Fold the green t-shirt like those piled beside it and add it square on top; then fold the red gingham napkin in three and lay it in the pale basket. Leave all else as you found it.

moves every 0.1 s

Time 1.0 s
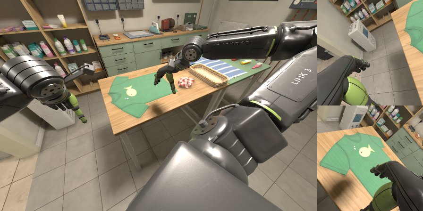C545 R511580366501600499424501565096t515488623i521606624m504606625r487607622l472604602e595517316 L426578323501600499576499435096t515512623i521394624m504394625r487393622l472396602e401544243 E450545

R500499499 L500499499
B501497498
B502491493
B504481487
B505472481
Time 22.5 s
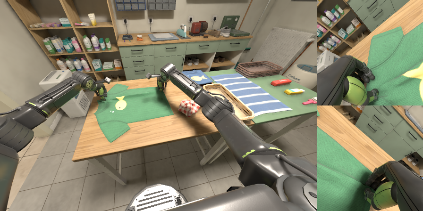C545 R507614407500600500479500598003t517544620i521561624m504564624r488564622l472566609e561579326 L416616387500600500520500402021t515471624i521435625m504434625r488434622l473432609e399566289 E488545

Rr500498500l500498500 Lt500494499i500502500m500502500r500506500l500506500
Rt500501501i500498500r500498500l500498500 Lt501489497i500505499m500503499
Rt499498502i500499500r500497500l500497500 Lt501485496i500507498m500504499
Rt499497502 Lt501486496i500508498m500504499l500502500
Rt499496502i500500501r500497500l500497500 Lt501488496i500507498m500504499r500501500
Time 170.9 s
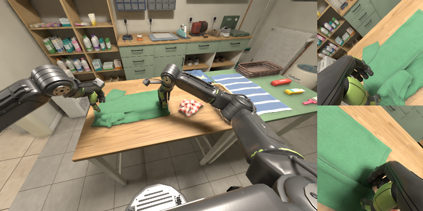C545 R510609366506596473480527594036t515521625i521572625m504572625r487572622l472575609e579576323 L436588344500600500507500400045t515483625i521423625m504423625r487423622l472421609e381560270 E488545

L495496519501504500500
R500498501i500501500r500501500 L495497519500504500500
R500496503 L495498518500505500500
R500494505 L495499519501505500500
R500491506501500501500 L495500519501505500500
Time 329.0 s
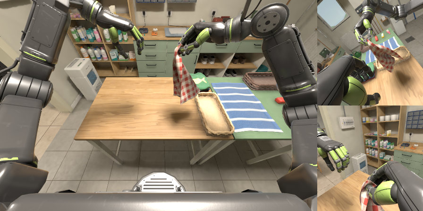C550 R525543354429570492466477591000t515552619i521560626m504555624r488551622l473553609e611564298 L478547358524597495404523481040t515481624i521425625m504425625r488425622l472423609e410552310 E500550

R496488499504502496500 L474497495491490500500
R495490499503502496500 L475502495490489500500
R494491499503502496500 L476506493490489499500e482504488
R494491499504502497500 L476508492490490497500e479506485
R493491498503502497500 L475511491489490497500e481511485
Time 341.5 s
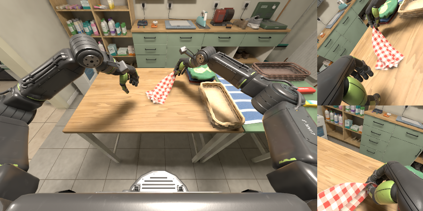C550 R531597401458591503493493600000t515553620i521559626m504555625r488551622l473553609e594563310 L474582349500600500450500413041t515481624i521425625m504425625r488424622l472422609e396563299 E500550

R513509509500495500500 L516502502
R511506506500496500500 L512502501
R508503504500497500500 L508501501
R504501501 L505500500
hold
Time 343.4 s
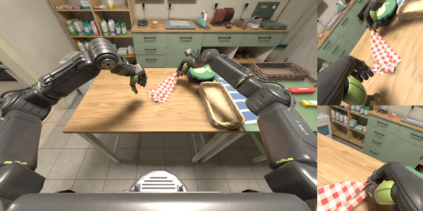C550 R536601404457590500486493599000t515553620i521559626m504555625r488551622l473552609e592565311 L482586352499600501450500413040t515481624i521426625m504425625r488425622l472423609e403565304 E500550

L520512508500499502500
L521513509
L522513509501499501500
L522513510501499501500e521503510
L521513510501499502500e520502509
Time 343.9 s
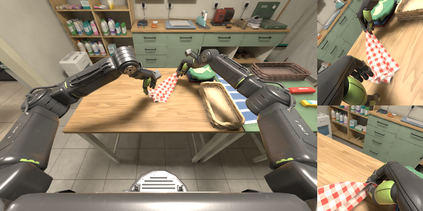C550 R536601404457590500486493599000t515553620i521559626m504555625r488551622l473552609e591565311 L494594358496600501452499412040t515480624i521426625m504425625r488425622l472423609e414567310 E500550

L521513510e522502509
L522514509501499501500
L522514509501499501500
L522514509501499501500
L521513509501499501500
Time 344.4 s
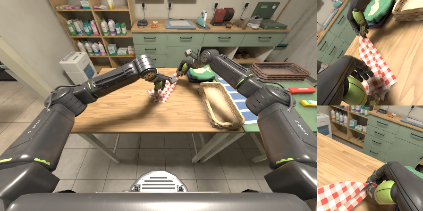C550 R536601404457590500486493599000t515553620i521559626m504555625r488551622l473552609e591565311 L506602363494600502453498411040t515480624i521426625m504425625r488425622l472423609e427570315 E500550

L519512508501499501500
L517511507501499501500
L513508506
L509505504
L504502501501500501500
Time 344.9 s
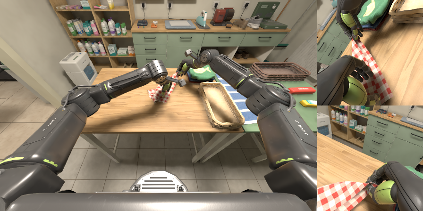C550 R536601404457590500486493599000t515553620i521559626m504555625r488551622l473552609e591565311 L515608367492600502455498411040t515480624i521426625m504425625r488425622l472423609e436572316 E500550

hold
L499498499500500500500
hold
L499499499
L499501498501500502500
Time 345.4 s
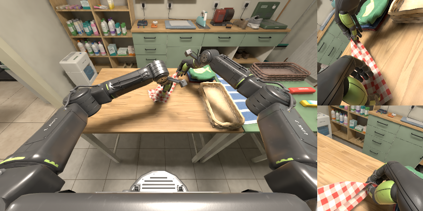C550 R536601404457590500486493599000t515553620i521559626m504555625r488551622l473552609e591565311 L515608367491600503455498411040t515480624i521426625m504425625r488425622l472423609e437572316 E500550

L499504497501500504500r500503500l500503500
L500508496501500506500t500491499i500505500m500502500
L500511496502500507500t500497500i500503500m500503500
L499512496t501488498i500507499m500504500
L499512498500500502500t500502500i501500500m500501500
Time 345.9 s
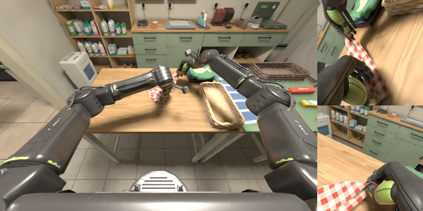C550 R536601404457590500486493599000t515553620i521559626m504555625r488551622l473552609e591565311 L515613366482598505455496411030t515474624i521430625m504428625r488428622l472426609e439573316 E500550

L499510499i500499500
L499507499t499506501
L499505499
L499503499
L499503499
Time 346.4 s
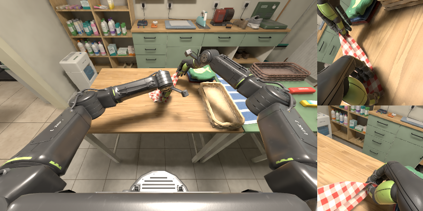C550 R536601404457590500486493599000t515553620i521559626m504555625r488551622l473552609e591565311 L515618366481598505455495411034t515478624i521429625m504428625r488428622l472426609e440575316 E500550

L499503499
L499503499
L499504499
L499505499i501499501
Li501498501
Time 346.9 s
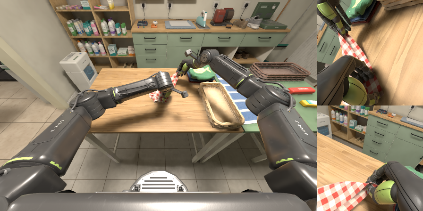C550 R536601404457590500486493599000t515553620i521559626m504555625r488551622l473552609e591565311 L515618367481598506455497411033t515478624i521431625m504428625r488428622l472426609e440575316 E500550

Li501497501
hold
Lt500499500i501498501r500504500l501504500
Lt501491499i500502500m500502500r500506500l501506500
L499504498t501484497i500507499m500504499
Lt501481495i500509498m500506499r500504500l500503500
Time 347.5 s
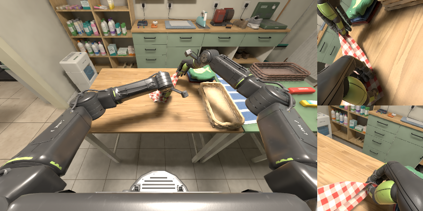C550 R536601404457590500486493599000t515553620i521559626m504555625r488551622l473552609e591565311 L515619367482598506455497411019t516466623i521434624m504431625r488433622l473432609e440575316 E500550

Li500509498m500505499r500503500l500503500
L499503498t499511503i501496502m500500501r500498500l500498500
Lt499513504r500501500l500501500
L499503499m500500501r500499500l500499500
Li500494502m500500501r500503500l500503500
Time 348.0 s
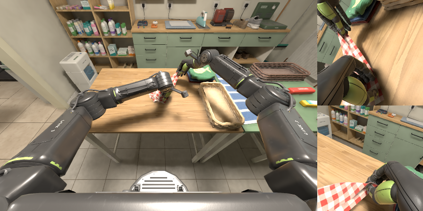C550 R536601405457590500486493599000t515553620i521559626m504555625r488551622l473552609e591565311 L515619367481598505455496411020t515471624i521439624m504433625r488435622l473432609e440575316 E500550

L500503500t501493498i500499500m500502499r500504500l500504500
L500503500t501483495i500504499m500504498l500504500
L500503500t503474490i500509497m500507497
Lt503474488i500511496m500508497r500501500
L499502499t502483492i500510497r500501500l500501500
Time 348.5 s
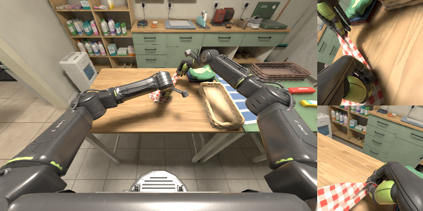C550 R536601404457590500486493599000t515553620i521559626m504555625r488551622l473552609e591565311 L515619368481598505455496411000t516451617i521443622m504440623r488439622l473437609e441575316 E500550

Lt502489496m500503500r500502500l500502500
L500502499m500502500r500503500l500503500
L500502500t499512507i500498502m500499503r500505500l500505500
Lt499510506i500498502m500500503r500505500l500505500
Lt500507504i500499502m500501502r500506500l500506500
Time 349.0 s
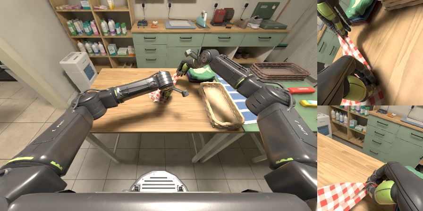C550 R536601404457590500486493599000t515553620i521559626m504555625r488551622l473552609e591565311 L516619368481598505455496411000t515459624i521445624m504442625r488445622l472443609e441575316 E500550

Lt500499502i500499502m500504501r500506500l500506500
Lt500497501i500500502m500505500r500506500l500506500
Lt500495500i500501501m500505500r500506500l500505500
Lt500494500i500503501m500506500
Li500504500m500505500
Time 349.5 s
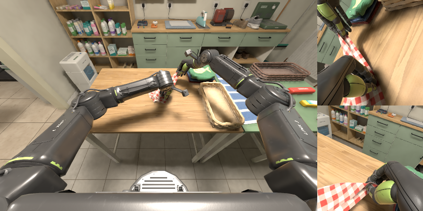C550 R536601404457590500486493599000t515553620i521559626m504555625r488551622l473552609e591565311 L516618368481598505455496411000t514458626i521448626m504449626r487453622l472450610e441575316 E500550

Lt501495499i500505500m500505500
Lt501489497m500503499
Lt503475491i499511496m501506497
Lt505463483i498517492m501509494
Lt506460479i498519490m501511493
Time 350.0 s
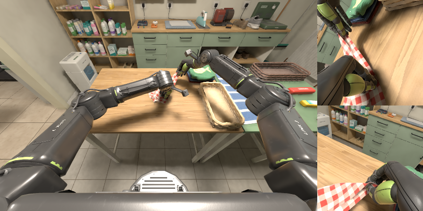C550 R536601404457590500486493599000t515553620i521559626m504555625r488551622l473552609e591565311 L516618369481598506455496411000t513454625i522450626m503452626r488453622l472451610e441575316 E500550

L499502497m502510494
L499500497t506465481
L499495498e500494502
L499490499
L499487499
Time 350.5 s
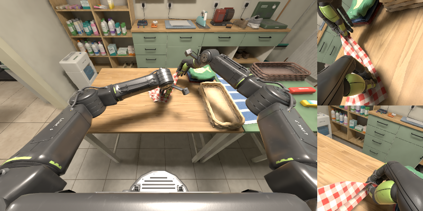C550 R536601404457590500486493599000t515553620i521559626m504555625r488551622l473552609e591565311 L516616368481598505455495411000t516452624i523447626m508451626r488453622l472451610e441573316 E500550

L500486498
L500486499
L499488499t498504500i499502499m496498500r500496500l500498500
L499491499t498506499l500496500
L499493499i499502499m496498500
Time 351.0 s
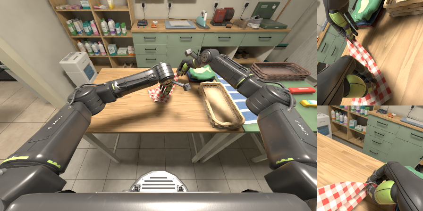C550 R536601404457590500486493599000t515553620i521559626m504555625r488551622l473552609e591565311 L516610368481598505455495411000t515456624i522447626m504450625r488450622l472448609e441570317 E500550

Lt500498498i499505499m498500500
Lt500497499i500503500
hold
Lm501500500
Lt501498500
hold
Lt501499499i499500500
hold
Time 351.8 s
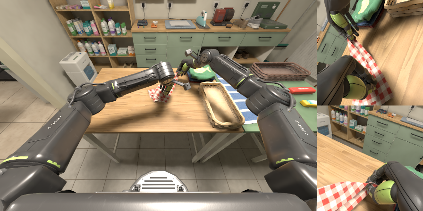C550 R536601404457590500486493599000t515553620i521559626m504555625r488551622l473552609e591565311 L516610368481598505455495411000t514457624i522449626m503449626r488450622l472447610e441570317 E500550

Lt501498499i500501500m500501500
Lt501496499i500502499m500502499
L499499499501500499500t501498499i500500499m500500499r500498500l500499500
L499500499501500498500t501501500i500496501m500498500r500497500l500497500
L498501499501501497500t500513501i500489501m500492500r500490500l500489500
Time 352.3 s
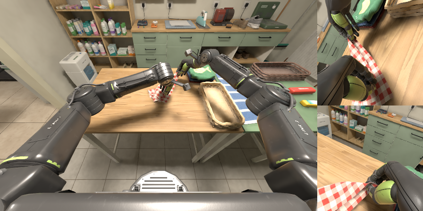C550 R536601404457590500486493599000t515553620i521559626m504555625r488551622l473552609e591565311 L516610368482598505455497411000t514457623i522447626m503449625r488448622l472446609e441570317 E500550

L499502499501501497500t500513501i500489501l500492500
L499502499500501497500t500513501i500489500m501489500r500490499l500492500
L499502499500501496500i500493499m501491500r500492500l500495500
L498502499501501496500t501508500i499492499m500489500r500490500l501491500
L498503498501501496500t501503500i499497499m500494500r500495500l501494500
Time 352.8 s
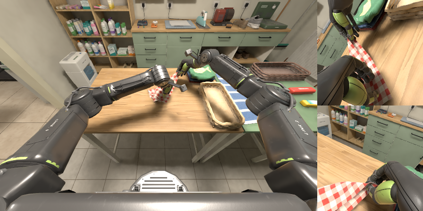C550 R536601404457590500486493599000t515553620i521559626m504555625r488551622l473552609e591565311 L516611368489599507453501412025t514474625i522432626m504434625r487433622l472433610e437573316 E500550

L498503498501501496500t501506500i499494500m500492500r500493500l500492500
L498502499501501496500t500504500m500495500
L499502499501501497500i500497500
L500504499
L499505499
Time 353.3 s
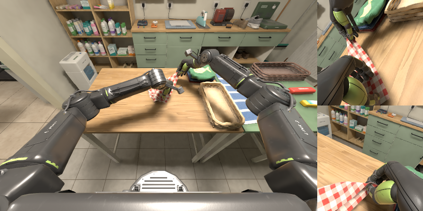C550 R536601404457590500486493599000t515553620i521559626m504555625r488551622l473552609e591565311 L516614368494600508451505413037t515479624i521427626m504427625r487426622l472425610e434576315 E500550

L499505499
L499505499
L499505499
L499505499
L499505500
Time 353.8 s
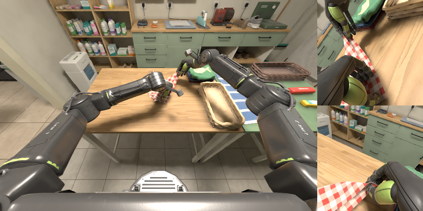C550 R536601404457590500486493599000t515553620i521559626m504555625r488551622l473552609e591565311 L516617368494599508451505413037t515479624i521427626m504427625r487426622l472425610e434578314 E500550

L499505500
L500504499
L499504498
L499504499
Lt502501500
